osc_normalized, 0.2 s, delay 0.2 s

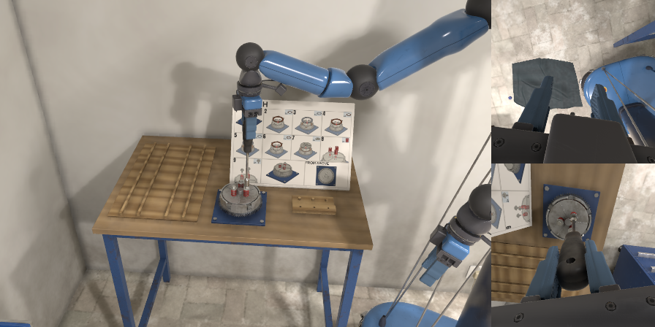R 694 -193 296, 0 0 -100, -20 98 0, 31. L 286 215 144, 34 0 -94, -45 -88 -16, 50. Base. Camera 748 906 920, -3 -83 -56, -100 4 1

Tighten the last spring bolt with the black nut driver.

[0.005, -0.007, 0.000, 0.001, 0.003, 0.678, 0.54, 0.000, 0.000, 0.000, 0.000, 0.000, 0.000, -0.06, 0.000, 0.000, 0.000]
